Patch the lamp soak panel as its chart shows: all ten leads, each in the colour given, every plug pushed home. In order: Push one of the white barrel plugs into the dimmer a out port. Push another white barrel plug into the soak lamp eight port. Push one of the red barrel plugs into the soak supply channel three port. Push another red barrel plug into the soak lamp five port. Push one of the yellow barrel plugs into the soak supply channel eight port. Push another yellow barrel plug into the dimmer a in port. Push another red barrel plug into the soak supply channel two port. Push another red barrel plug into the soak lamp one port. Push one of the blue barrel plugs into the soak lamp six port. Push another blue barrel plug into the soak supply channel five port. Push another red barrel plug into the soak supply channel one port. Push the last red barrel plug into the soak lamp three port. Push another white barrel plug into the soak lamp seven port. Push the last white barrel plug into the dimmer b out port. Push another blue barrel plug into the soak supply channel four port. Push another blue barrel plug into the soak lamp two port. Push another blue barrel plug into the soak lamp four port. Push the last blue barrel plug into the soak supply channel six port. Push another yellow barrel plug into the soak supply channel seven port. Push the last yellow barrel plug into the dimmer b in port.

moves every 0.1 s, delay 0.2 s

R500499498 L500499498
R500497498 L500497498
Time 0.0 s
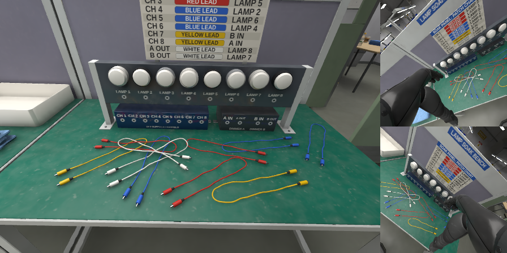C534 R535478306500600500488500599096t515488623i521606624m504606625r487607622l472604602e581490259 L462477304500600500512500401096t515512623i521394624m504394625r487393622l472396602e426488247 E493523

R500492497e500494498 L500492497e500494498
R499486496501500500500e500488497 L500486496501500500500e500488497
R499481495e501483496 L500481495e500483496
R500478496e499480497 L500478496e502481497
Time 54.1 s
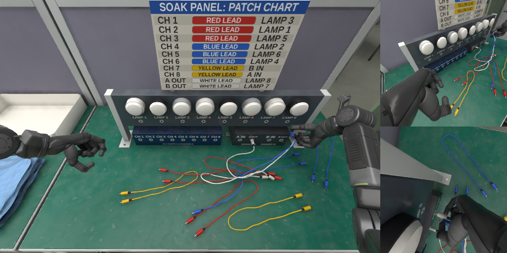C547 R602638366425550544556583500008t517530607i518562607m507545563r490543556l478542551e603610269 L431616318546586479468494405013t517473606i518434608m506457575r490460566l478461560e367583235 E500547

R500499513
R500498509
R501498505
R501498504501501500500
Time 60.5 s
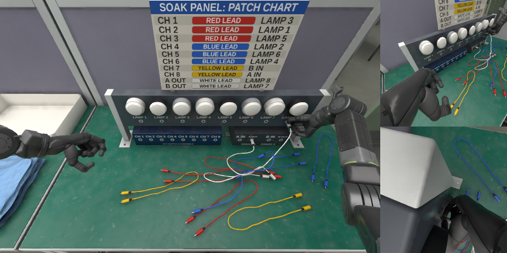C547 R603637378425549545555583502000t514537606i518558608m507545563r490543556l478542551e600603281 L431616318546586479468494405013t517473606i518434608m506457575r490460566l478461560e367583236 E500547

R501499501499500500500t502505498i501494497
R501500500t500499500i499500500
R500500500t499498500i499502500
R499501495t500498501i500503500
R498502490t500497500i499503500
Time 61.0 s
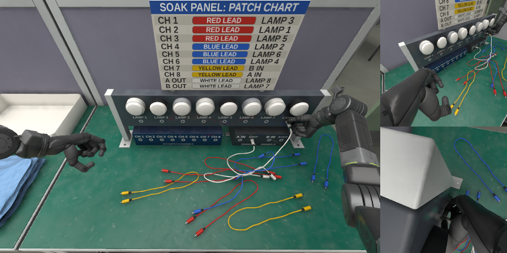C547 R603637377425549545555583502000t513536606i518558608m507545563r490543556l478542551e600604280 L431616318546586479468494405013t517473606i518434608m506457575r490460566l478461560e367583235 E500547

R498503490t501495500i499505500m500500502r500499501l500499501
Rt503494500m500499506r500499502
Rr500498506l501498505
Rt503499501m500500506r500499504l501499504
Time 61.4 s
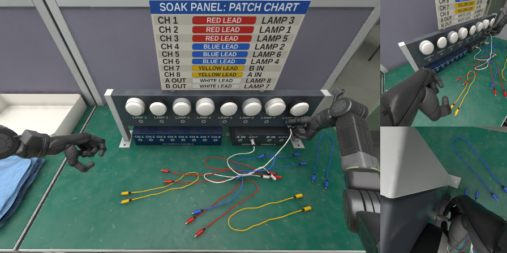C547 R602638375425549545555583501006t513532606i518562608m507545563r490543556l478542551e600606277 L431616318546586479468494405013t517473606i518434608m506457575r490460566l478461560e367583235 E500547

Rm500500506r500498504l501498504
Rt501501500r500498503l501499503
R500498498r500499503
Rr500500502l500500502
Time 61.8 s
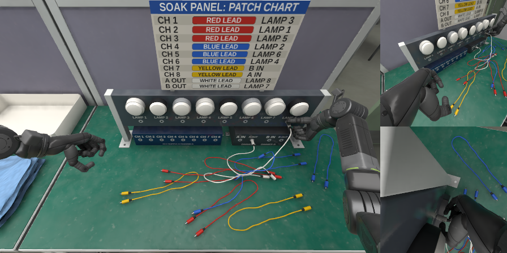C547 R602639374425549545555583501011t517529607i517565608m507544571r490540561l479539556e600606277 L431616318546586479468494405013t517473606i518434608m506457575r490460566l478461560e367583235 E500547

hold
Rr500501502l500500501
hold
hold
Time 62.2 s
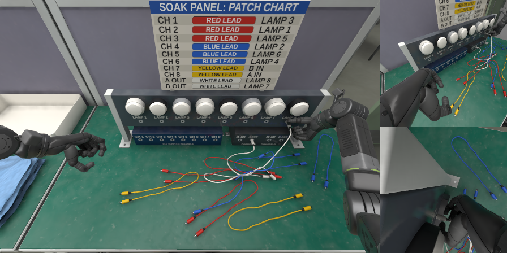C547 R602638374425549545555583501010t517529606i517565608m507544574r490539565l479539559e601606277 L431616318546586479468494405013t517473606i518434608m506457575r490460566l478461560e367583235 E500547

Rt500505500i501495500l500500501
hold
Ri501494500
Ri500495500
Rt500497500i500495500
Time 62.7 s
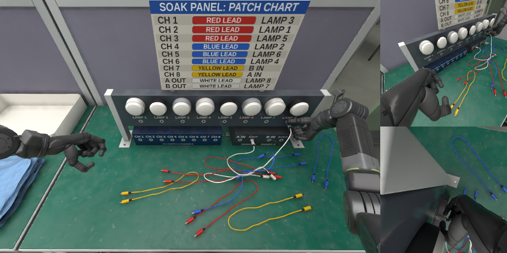C547 R602638374425549545555583501005t517533606i518561608m507544574r490540566l479539560e601606277 L431616318546586479468494405013t517473606i518434608m506457575r490460566l478461560e367583235 E500547

Rt501500499i501497498
Rt501509495i502490494m500500498r500500498l500501498
R500498501499502500500t502518490i503485489m500500497r500500497l501500497
R500497503498504500500t502519489i503484489m500500497r500500497l501501497
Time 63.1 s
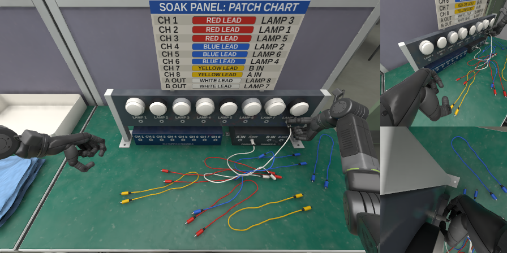C547 R602638374425549545555583501004t517532606i518557608m507544574r490540566l479539560e601606277 L431616318546586479468494405013t517473606i518434608m506457575r490460566l478461560e367583235 E500547

R500497504499504500500t503520489i504482488m500500497r500500497l501501497
R500497505m500500497r500500497
R501497506m500500497r500500497l500500498
R501498507m500500497r500500497l500500498
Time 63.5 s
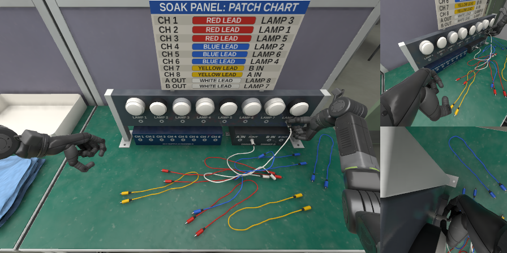C547 R602638375427550547555583497000t517535605i519556607m507544570r490540563l479540556e600606278 L431616318546586479468494405013t517473606i518434608m506457575r490460566l478461560e367583236 E500547

R500498508
R500498508m500500497r500501497l500501498
hold
hold
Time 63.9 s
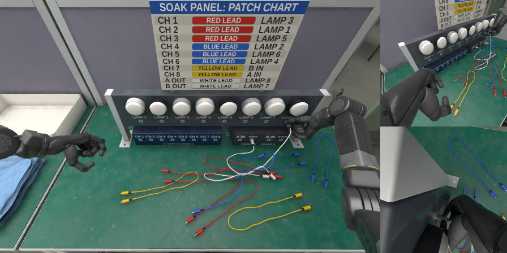C547 R602638376427550547555583497000t516535605i519556608m507544566r490540559l479540554e600605279 L431616318546586479468494405013t517473606i518434608m506457575r490460566l478461560e367583236 E500547

Rm500501498r499501499l500501499
hold
R500498506t504514492i503485491r500501499
R500498502t501505498i501494498m500499501r501500500
R500499499t500499500i500501500l500499501
R500500498t500498500
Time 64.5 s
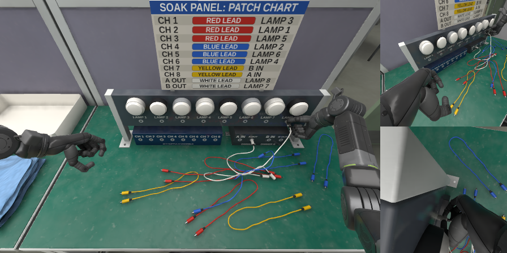C547 R602638376427550547555583497000t516535605i519556608m507545563r490542557l478542551e600605280 L431616318546586479468494405013t517473606i518434608m506457575r490460566l478461560e367583236 E500547

R500499498t500498500i500502499
R505495491t500498500i500502500
R510491481500499499500t500494500i499507500m500500502r500499502l501500501
R511486470500496495500t501494501i499508500m500500506r499499504l500500503
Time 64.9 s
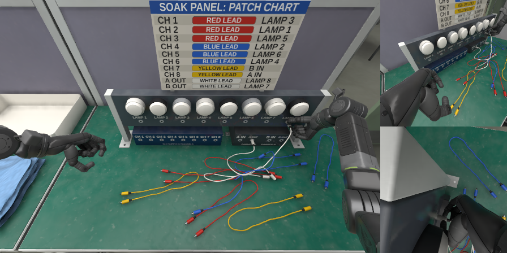C547 R602638375427550548555583498002t516533606i518558608m507544564r491542557l478541552e600606277 L431616318546586479468494405013t517473606i518434608m506457575r490460566l478461560e367583235 E500547

R505485465500492492500t501496501l500499503
R488489467500486489500t501499500m499500506r499501504l500499503
R468497473501480488500m499500505r500500504l500500503e508506480
R455502479502476487500r500501503l500500502
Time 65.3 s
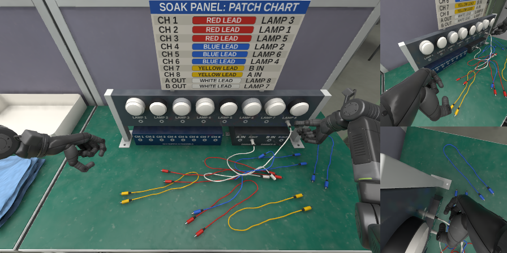C547 R606634365428554544561580500013t516527607i517566608m507544569r490541560l478540555e605608269 L431616318546586479468494405013t517473606i518434608m506457575r490460566l478461560e367583235 E500547

R452504482503475487500r500500502l500500502
R451505483503475487500r500500502
R452505483504476487500l501500501
R452505483506476488500i500499500r500499501
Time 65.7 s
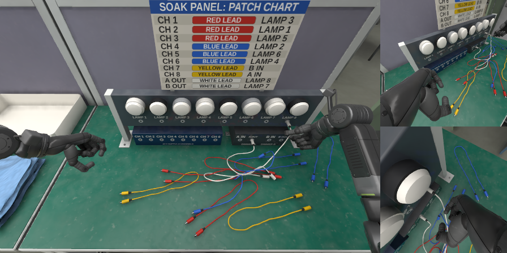C547 R593634355429565526570569519013t517527606i517567608m506544574r490541564l478540558e607611262 L431616318546586479468494405013t517473606i518434608m506457575r490460566l478461560e367583235 E500547

R452505483507475489500l501499501
R452505483508476490500
R451504483509476490500
R451505482510476491500
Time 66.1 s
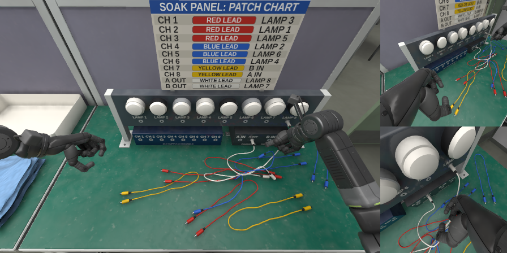C547 R571637347438578506569551551013t517527606i517567608m506544574r490540566l479540559e606613259 L431616318546586479468494405013t517473606i518434608m506457575r490460566l478461560e367583235 E500547

R452505483511475492500
R452505483511476493500
R452505483512476494500
R452505483512476495500
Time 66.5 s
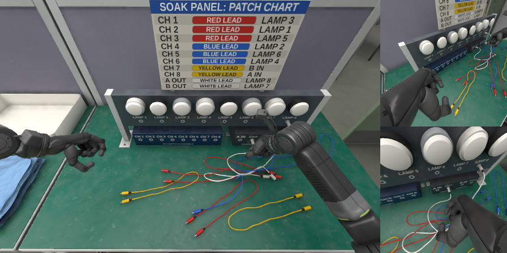C547 R551639340448586498552533579013t517527606i517566608m506544574r490540566l479539560e603616257 L431616318546586479468494405013t517473606i518434608m506457575r490460566l478461560e367583235 E500547

R452505483513476496500e493505498
R455504484512478497500
R460504485511480498500
R467504488509484499500
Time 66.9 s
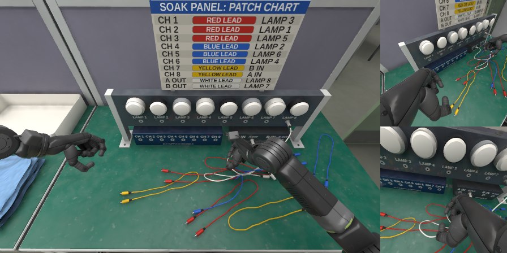C547 R532642333457590497524515596013t517527606i517566608m506544574r490540566l479539560e600619256 L431616318546586479468494405013t517473606i518434608m506457575r490460566l478461560e367583235 E500547

R476503491507488500500
R488501495504493501500
R496500498
hold
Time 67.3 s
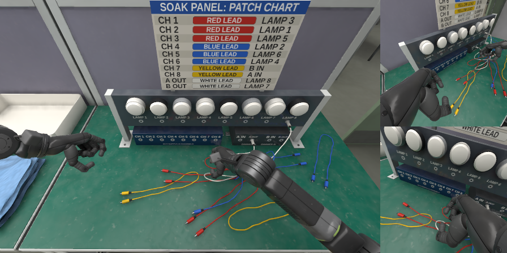C547 R518643328460592499501502600013t517527606i517566608m506544574r490540566l479539560e597621256 L431616318546586479468494405013t517473606i518434608m506457575r490460566l478461560e367583235 E500547

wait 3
R502500501
hold
hold
R501499501
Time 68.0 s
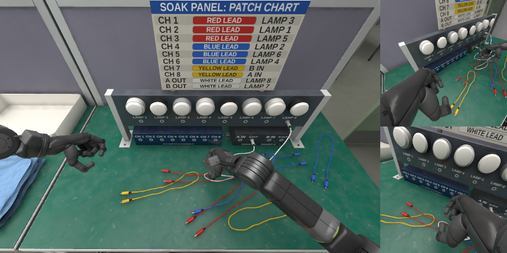C547 R516644327459591499498500600013t517527606i517566608m506544574r490540566l479539560e597621256 L431616318546586479468494405013t517473606i518434608m506457575r490460566l478461560e367583235 E500547

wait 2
B500503500
B499513500
B498527500
B498540500
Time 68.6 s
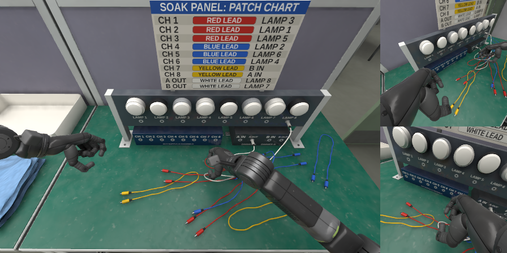C547 R516644328459591499498500600013t517527606i517566608m506544574r490540566l479539560e596621256 L431616318546586479468494405013t517473606i518434608m506457575r490460566l478461560e367583235 E500547

B497548499
B497552499
B497553500
B498548500
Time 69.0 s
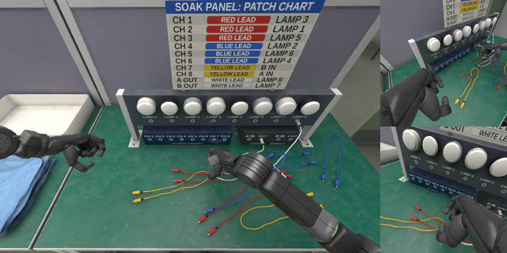C547 R515644328459591499498500600013t517527606i517566608m506544574r490540566l479539560e595622256 L430616318546586479468494405013t517473606i518434608m506457575r490460566l478461560e366583235 E500547

B498538500
B499525500
hold
hold
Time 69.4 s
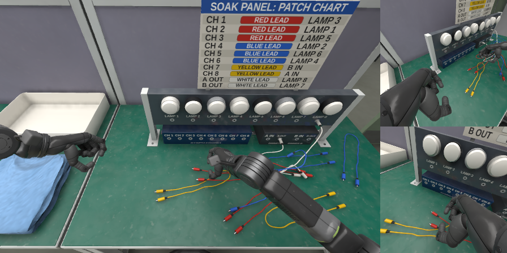C547 R517644328460591499498500600013t517527606i517566608m506544574r490540566l479539560e597621256 L432616318546586479468494405013t517473606i518434608m506457575r490460566l478461560e367583236 E500547

hold
hold
hold
hold
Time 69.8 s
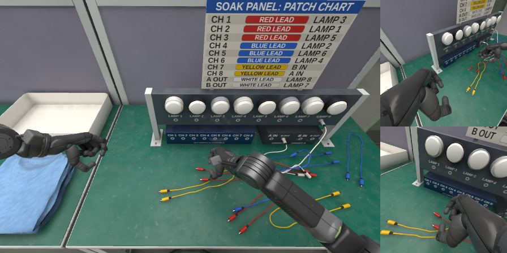C547 R517644328459591499498500600013t517527606i517566608m506544574r490540566l479539560e597621255 L432616318546587479468494405013t517473606i518434608m506457575r490460566l478461560e367583236 E500547

hold
hold
hold
hold
